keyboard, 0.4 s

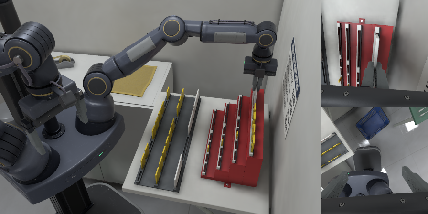R -250 502 497, 0 100 0, -64 0 -77, 110. L 321 751 942, 0 100 0, 97 0 -24, 4. Base. Camera 978, -4 66 75, 100 6 0

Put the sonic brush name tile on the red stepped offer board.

L> d1 f14 x4
